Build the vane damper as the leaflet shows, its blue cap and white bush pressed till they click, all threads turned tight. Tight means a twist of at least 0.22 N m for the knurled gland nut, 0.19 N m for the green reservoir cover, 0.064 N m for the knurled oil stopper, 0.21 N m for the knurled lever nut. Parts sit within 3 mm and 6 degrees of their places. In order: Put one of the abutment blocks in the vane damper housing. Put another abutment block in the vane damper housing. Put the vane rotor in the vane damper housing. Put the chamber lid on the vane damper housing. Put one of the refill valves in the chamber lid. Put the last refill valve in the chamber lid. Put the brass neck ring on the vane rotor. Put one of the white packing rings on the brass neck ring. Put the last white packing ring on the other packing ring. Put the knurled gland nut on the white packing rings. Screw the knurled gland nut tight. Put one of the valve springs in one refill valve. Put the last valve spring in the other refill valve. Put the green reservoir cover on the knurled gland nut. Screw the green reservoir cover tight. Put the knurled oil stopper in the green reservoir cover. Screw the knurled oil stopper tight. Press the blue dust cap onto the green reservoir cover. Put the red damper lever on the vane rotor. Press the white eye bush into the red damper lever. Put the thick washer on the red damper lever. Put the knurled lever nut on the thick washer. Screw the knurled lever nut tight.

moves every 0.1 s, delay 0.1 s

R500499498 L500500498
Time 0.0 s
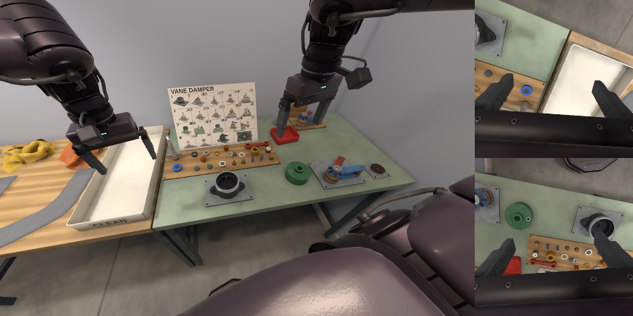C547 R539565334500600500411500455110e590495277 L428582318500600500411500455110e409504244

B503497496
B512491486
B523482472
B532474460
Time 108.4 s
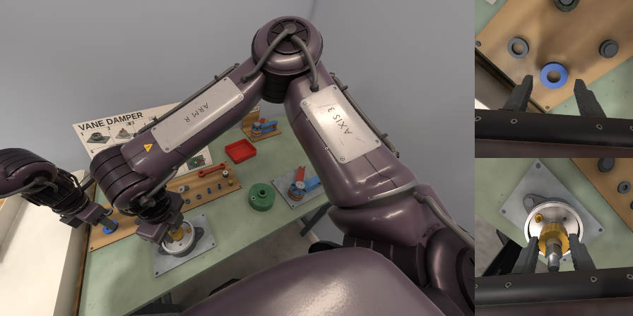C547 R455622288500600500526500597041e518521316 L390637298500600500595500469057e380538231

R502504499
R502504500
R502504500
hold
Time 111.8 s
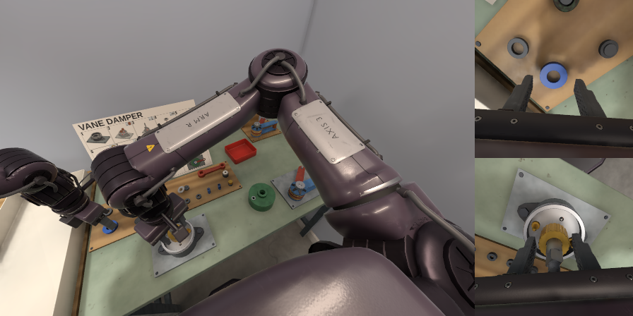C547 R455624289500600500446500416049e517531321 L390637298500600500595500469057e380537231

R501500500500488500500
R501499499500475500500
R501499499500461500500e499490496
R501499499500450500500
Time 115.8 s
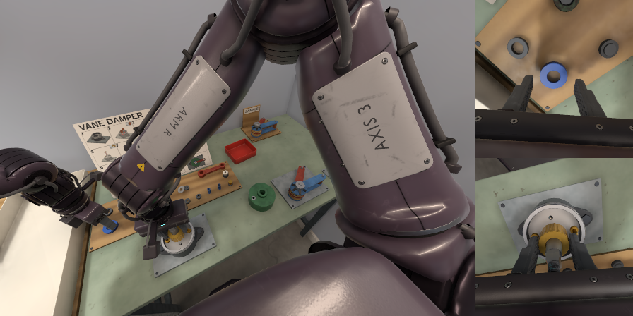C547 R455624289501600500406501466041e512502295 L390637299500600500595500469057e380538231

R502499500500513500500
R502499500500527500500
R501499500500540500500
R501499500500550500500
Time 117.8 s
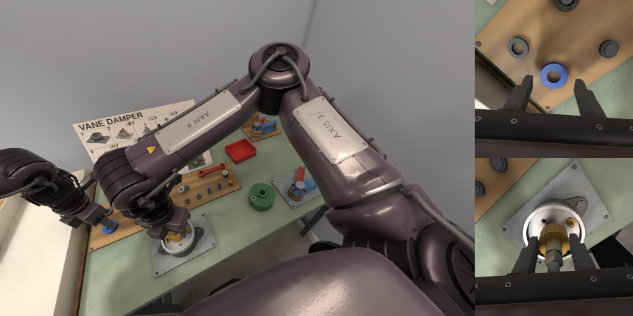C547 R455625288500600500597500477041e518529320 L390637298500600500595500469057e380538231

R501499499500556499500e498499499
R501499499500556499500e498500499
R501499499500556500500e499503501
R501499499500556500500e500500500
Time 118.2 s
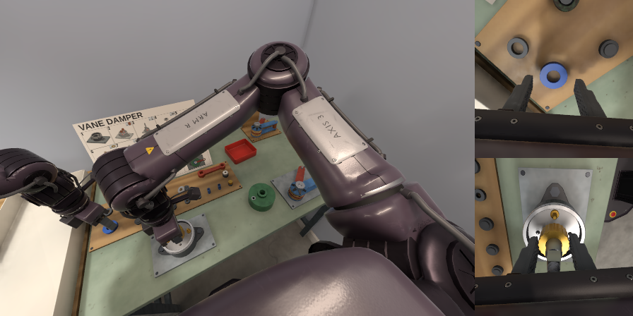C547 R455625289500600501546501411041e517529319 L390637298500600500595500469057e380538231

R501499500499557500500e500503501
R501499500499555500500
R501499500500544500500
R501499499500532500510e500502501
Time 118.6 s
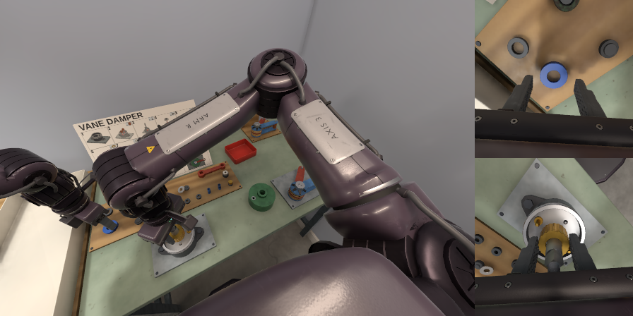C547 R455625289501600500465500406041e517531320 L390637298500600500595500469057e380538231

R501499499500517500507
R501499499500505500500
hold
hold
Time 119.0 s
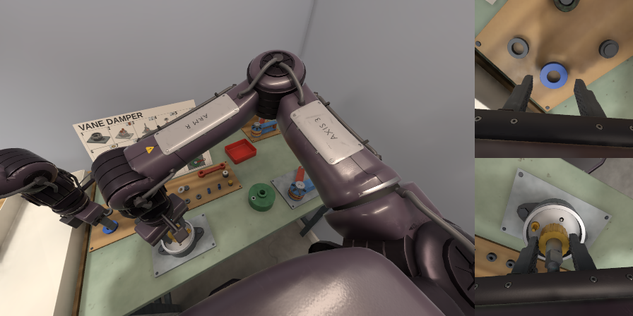C547 R455625288501600500446501416042e517532320 L390637298500600500595500469057e380538231

R502499500
R502499500500498500500
R502500500500488500500
R502500499500476501500e500493497
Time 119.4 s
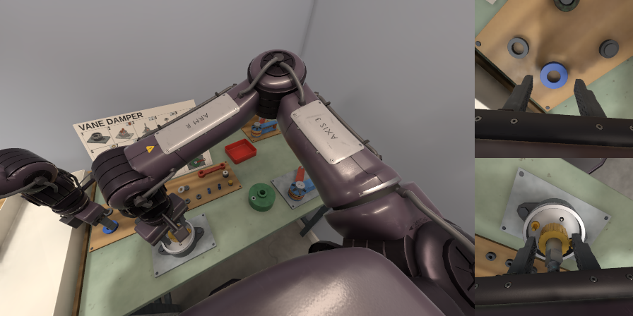C547 R455625289501600500449500414048e517532321 L390637298500600500595500469057e380538231

R501499499500461501500
R501499500500449500500
R502500499500445500500e498486492
R502500499500444500500
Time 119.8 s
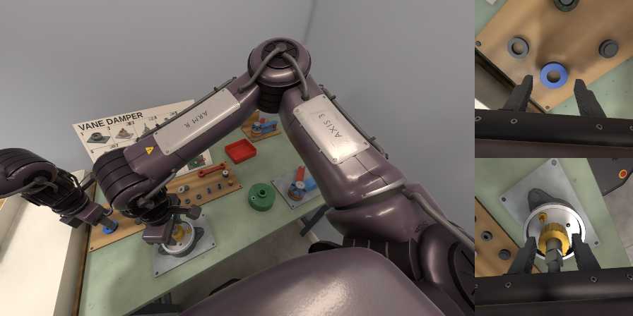C547 R455625289500600500511500401048e517528319 L390637298500600500595500469057e380538231

R502499499500443500500
R501499500500443500500e497485491
R501499500500444500500
R501499499500444500500e498485489
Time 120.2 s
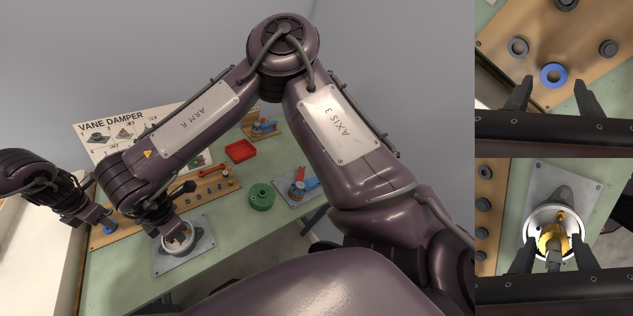C547 R455625289500600500583500444048e516521315 L390637298500600500595500469057e380538231

R501500499500444500500
R501499500500444501500e498485488
R502499500499444501500
R502499499500444500500
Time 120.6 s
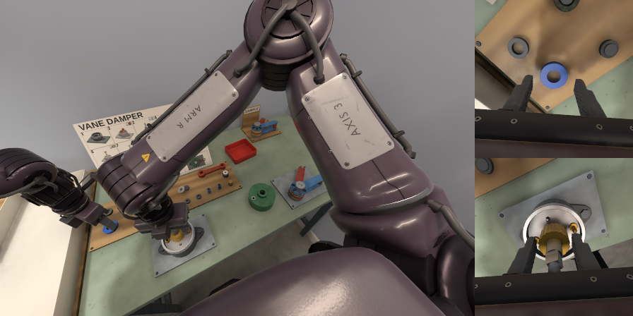C547 R455625289500600500596500527048e516514310 L390637298500600500595500469057e380538231

R501499499500444500500e495487484
R501499499500444500500
R501499500500444501500
R502500500500443500500e495488484
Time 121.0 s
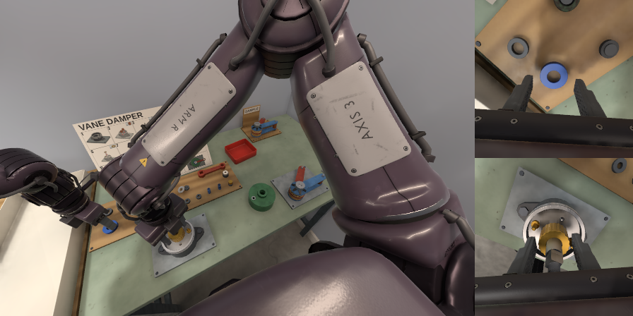C547 R455625288500600500542500591048e514508303 L390637298500600500595500469057e380538231

R502500500500444500500
R501499499500444500500e497496492
R501499499499444500500e500501501
R502499500499444500500e500501501
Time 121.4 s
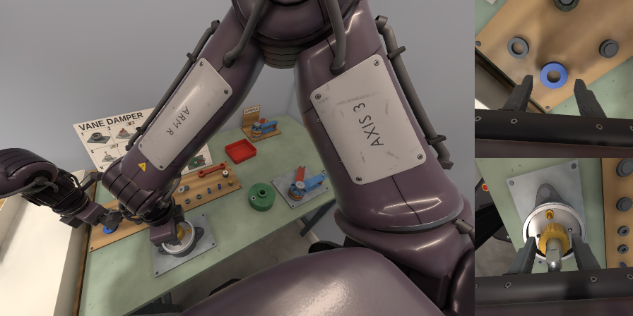C547 R455625289500600500458500591048e513503297 L390637299500600500595500469057e380538231

R502500500500444501500e499501500
R501500499500444501500e499502502
R501499499500443500500e498502502
R501499500500445500500e498501499
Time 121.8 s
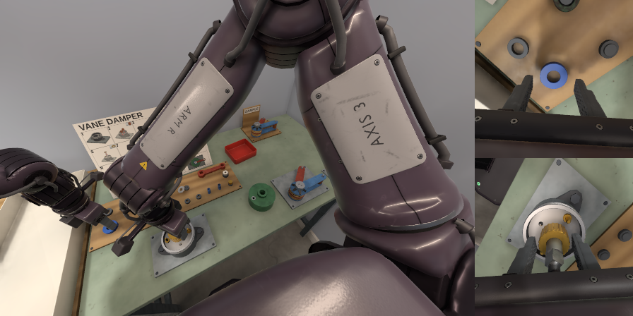C547 R455625289500600500404500527048e513503297 L390637298500600500595500469057e380538231

R501500499500456500500
R502499499500469500460
R502499499500483500460
R501499500500495500460
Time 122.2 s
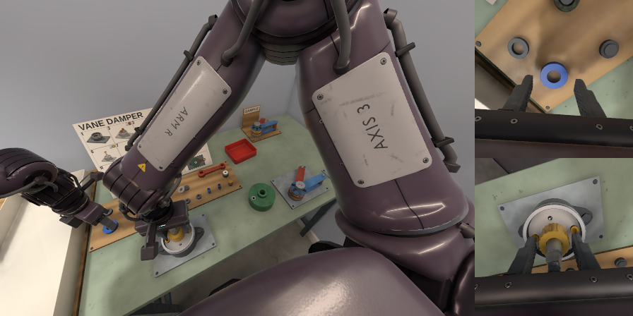C547 R455625288500600500405500468048e513502295 L390637298500600500595500469057e380538231

hold
R501500500500500500460
R502500500500500500490
R502500500500500500490
R502500500500500500490
hold
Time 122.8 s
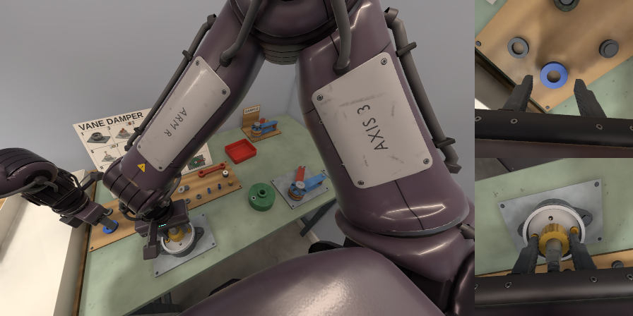C547 R455625289501600500406500466041e512502295 L390637299500600500595500469057e381538231

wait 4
R501500500500512500500
R501500500500526500500
R501500500500540500500
R501500500500551500500
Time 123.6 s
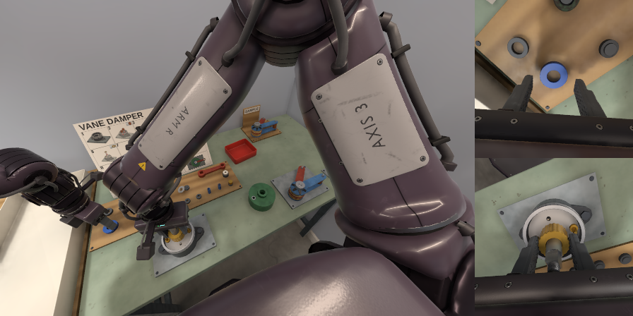C547 R455625289500600500401500485041e513503297 L390637299500600500595500469057e380538231

R502500500500556500500
R502500500500556500500
R502500500501556500500
R502500500500557500500e501513513
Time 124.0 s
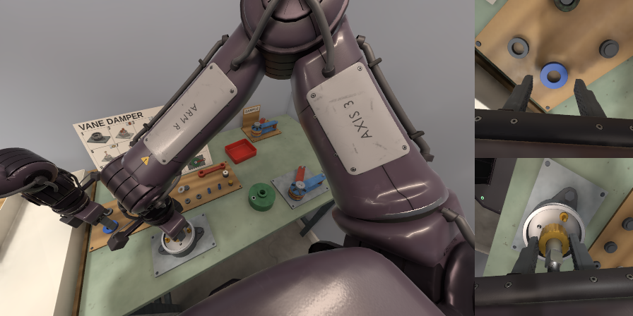C547 R455625289500600499421500562041e515509305 L390637299500600500595500469057e381538231

R502500500500556500500
R502500500500556500500
R502500500500557500500
R502500499500557499500
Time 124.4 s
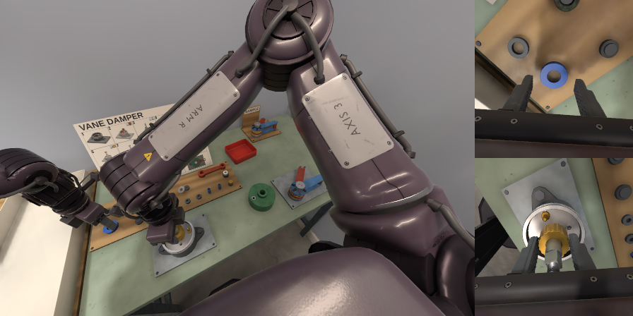C547 R455625289499600500496500600041e516515311 L391637299500600500595500469057e381538231

R502500499500556499500e499515509
R502500499500556500500
R502500499500556500500
R502500499500556500500
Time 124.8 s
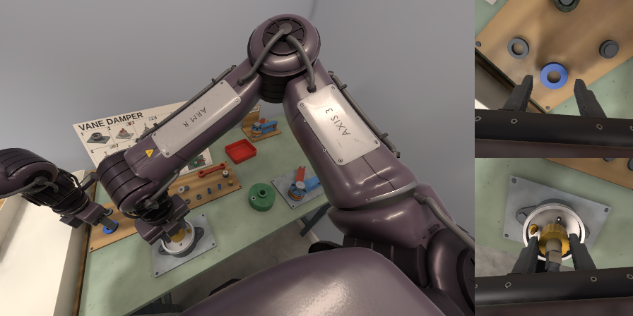C547 R455625289500600500574500568041e517522316 L391637298500600500595500469057e381538231

R501500499500557500500e499514506
R501500499500556499500
R501500499500556499500e498512504
R501500499500556500500e499503501
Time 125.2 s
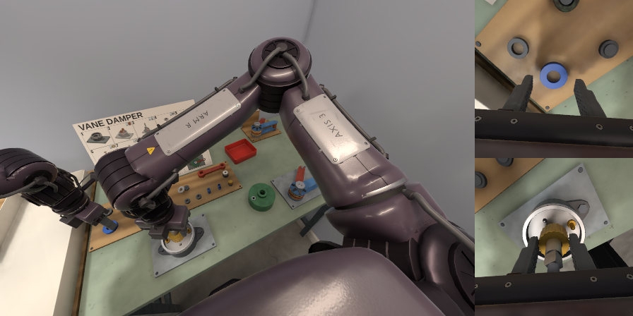C547 R455625289500600500599500488041e517528319 L390637298500600500595500469057e380538231

R501500499500556500500e499501500
R501500499500557499500e498498499
R501500499500557500500
R501500500500556500500e500502501
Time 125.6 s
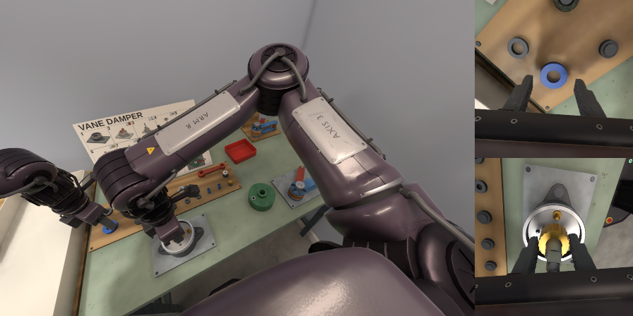C547 R455625289500600501555500416041e517529319 L390637298500600500595500469057e380538231

R501500500500556500500e500500500
R501500500500555500500
R501500500500545500500
R501500500500532500510e500506502
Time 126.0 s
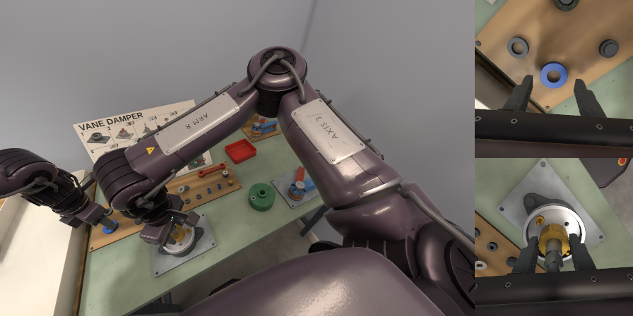C547 R455625289501600500473500404041e517531321 L390637298500600500595500469057e380538231

R501500500500517500508
hold
hold
R501499499500498501500
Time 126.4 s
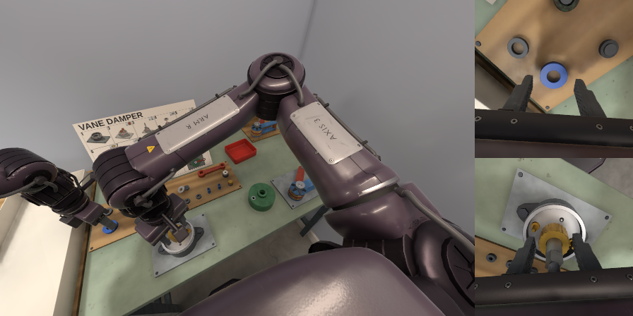C547 R455625289501600500445500416051e517533321 L390637298500600500595500469057e380537231

R502499499500488501500
R502499499500474500500
R502499499500459500500
R501499499500448500500e498486494
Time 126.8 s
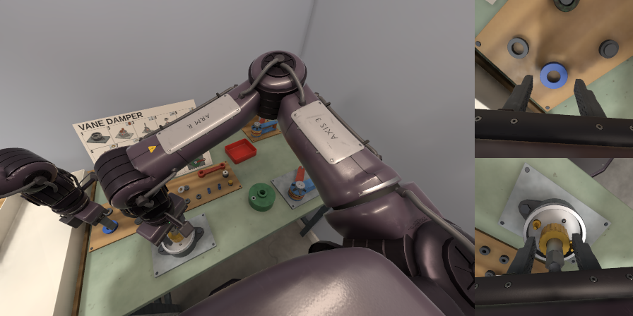C547 R455625289500600500463500407049e517532321 L390637298500600500595500469057e380537231

R501500500500444500500
R501499499500443500500
R501499499500443501500e498485491
R501499499500443501500
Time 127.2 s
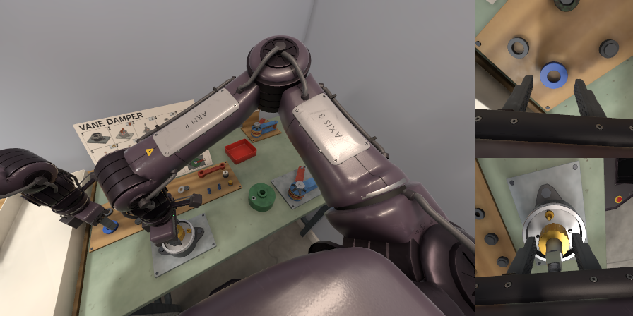C547 R455625289501600500544500410049e517526318 L390637298500600500595500469057e380538231

R502499500500443500500
R502500500500443500500e497485489
R501500500500443500500
R501499499500442500500
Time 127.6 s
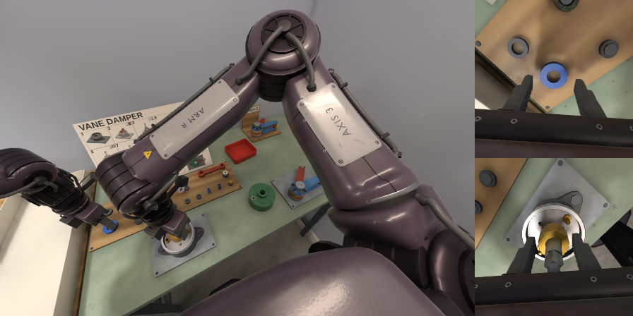C547 R455625289500600500597500476049e516519313 L390637298500600500595500469057e380538231

R501499499500443501500e498485488
R502499500500443501500
R502499500500443500500
R501499499500443500500e496487485
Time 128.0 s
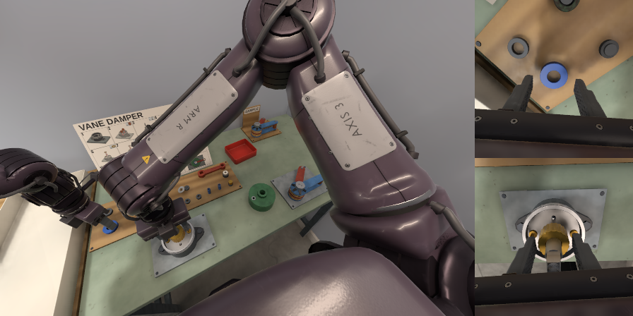C547 R455625289500600500580500560049e515512308 L390637298500600500595500469057e380538231

R501500499499443500500
R501499500500443500500e495487483
R501499499500442501500
R502499499500443501500e497493489
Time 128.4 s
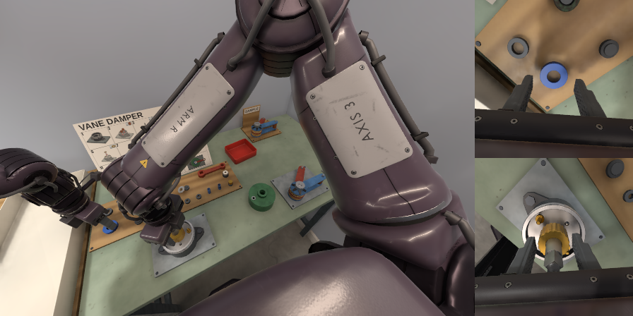C547 R455625289500600500505500600049e514506301 L390637298500600500595500469057e380538231

R502500499500443500500e497498494
R501500500500443500500e498501499
R501499500499443500500e499502502
R501499500499443500500e499501501
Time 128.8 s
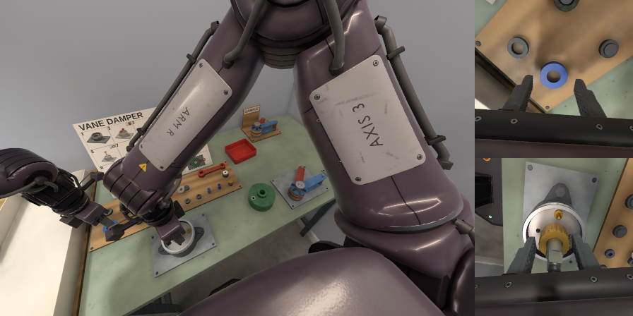C547 R455625289500600500426500567049e513504297 L390637298500600500595500469057e380538231

R502500500500443500500e498501499
R502500499500445500500e499502501
R501499499500454500500e498501500
R501499499500467501460
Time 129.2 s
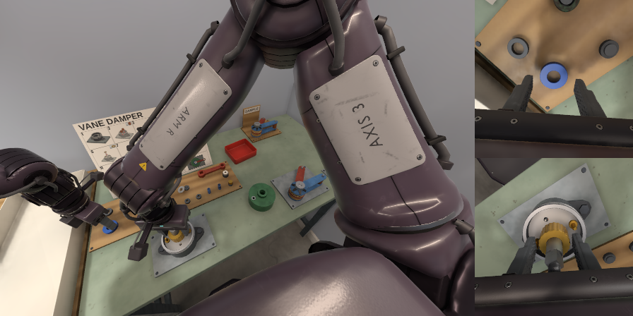C547 R456625289500600500401500487049e513504297 L390637298500600500595500469057e380538231

R501499499500483500460
R502499499500495500460
R501499500
R501500500500500500490
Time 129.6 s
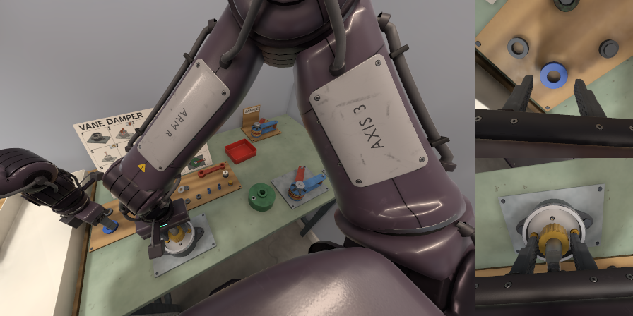C547 R455625288500600500410500457041e512503296 L390637298500600500595500469057e380538231

R501500500500500500490
R502500500500500500490
hold
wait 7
R501500500500512500500
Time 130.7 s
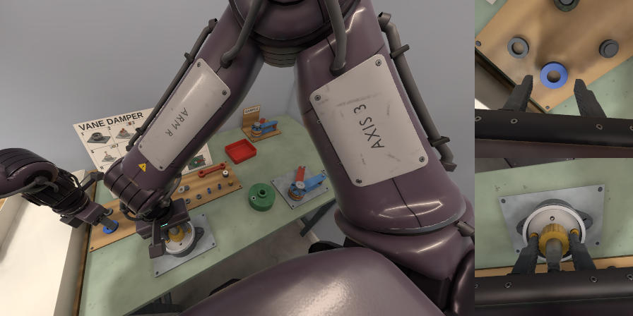C547 R455625289501600499410500457041e512503296 L390637299500600500595500469057e381538231

R501500500501526500500
R501500500501539500500
R501500500500549500500
R501500500500554500500
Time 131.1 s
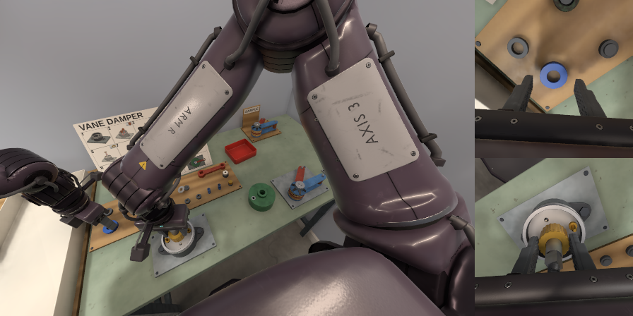C547 R455625289500600500400500502041e513505300 L390637299500600500595500469057e380538231

R502500500500555500500
R502500500500555500500
R502500500500555500500e502513513
R502500500500555500500
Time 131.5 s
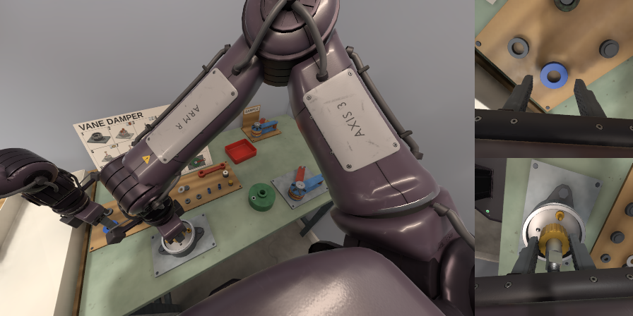C547 R455625289500600500435500576041e515511307 L390637298500600500595500469057e381538231

R502500500500555500500
R502500500500555500500
R502500499500555500500
R502500499500555500500e500514508
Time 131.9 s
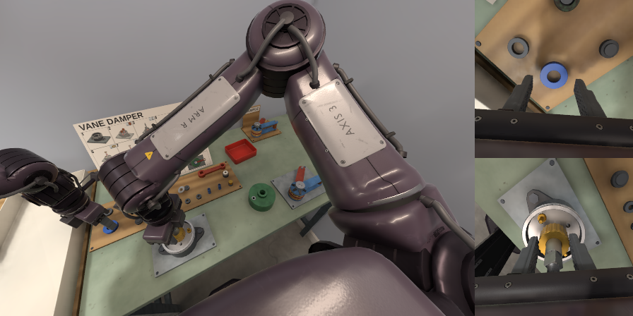C547 R455625289500600500513500599041e517518313 L391637298500600500595500469057e381538231

R502500499500555500500
R502500499500555499500
R502500499500555499500
R501500499500555500500
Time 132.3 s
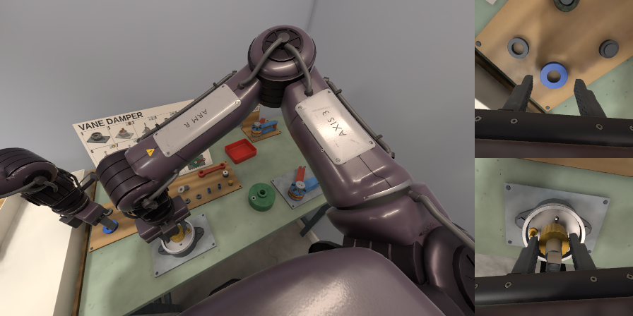C547 R455625289500600500583500556041e517524317 L390637298500600500595500469057e381537231

R501500499500553500500e499512505
R501500499500542500500
R501500499500530500500
R501500499500525500500e498503500
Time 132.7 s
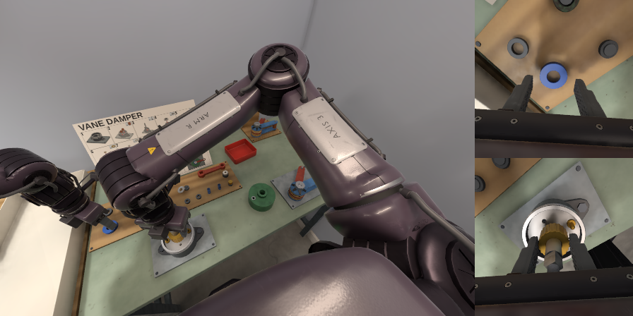C547 R455625289500600500599500489041e517529320 L390637298500600500595500469057e380538231

R501500499500524500500e498495497
R501500499500525500500
R501500499500525499500
R501500499500524500500e499504501
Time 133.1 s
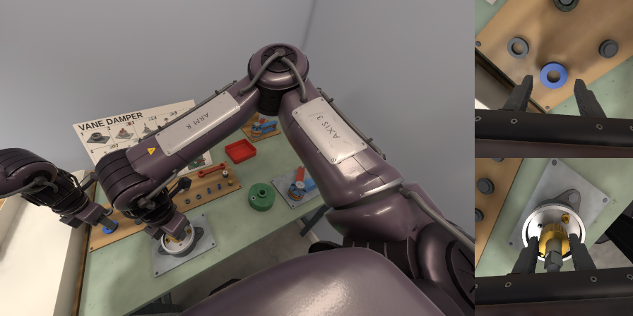C547 R455626289500600500588500452041e517529320 L390637298500600500595500469057e380538231

R501500499500524500500e499498499
R501500500500525500500e499496498
R501499500500524500500
R501499500500500500500
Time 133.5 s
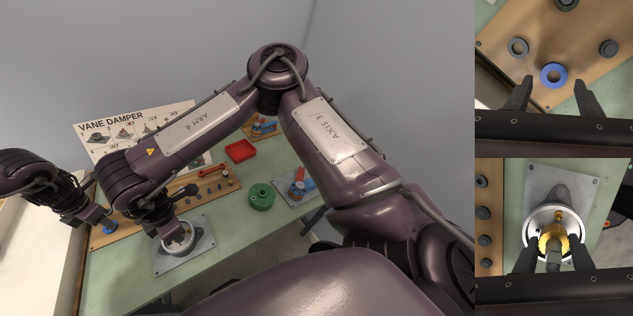C547 R455626289500600500566500424041e517529320 L390637298500600500595500469057e380538231

hold
hold
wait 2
R502499499500501500500
R502499499500506500500
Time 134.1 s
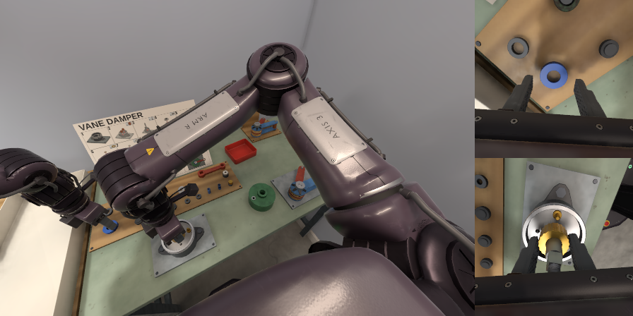C547 R455626289500600500568500427041e517529319 L390637298500600500595500469057e380538231

R502499499500512500500
R502499500500515500500
R502499500500517500500
R501500500500517500500e499498499
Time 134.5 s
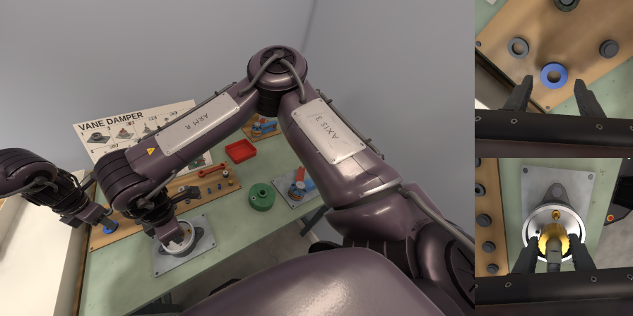C547 R456626288500600500558500418042e517530320 L390637298500600500595500469057e381538231

R501500499500517500500e498492496
R501500499500517500500
R501500500500515500500
R502499500500509500500
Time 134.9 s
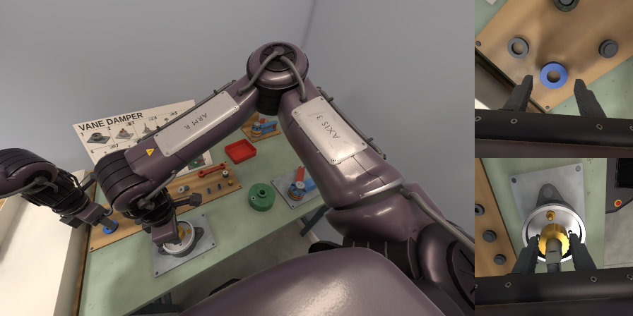C547 R455626289500600500536500407041e517529319 L390637298500600500595500469057e380538231

hold
hold
R502499500500502500510
R502499500500502500508
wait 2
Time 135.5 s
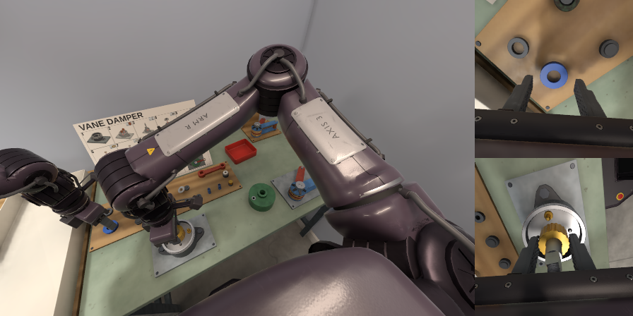C547 R456626289500600500530500404041e517530320 L390637298500600500595500469057e381538231

hold
R501499499
hold
R501492499
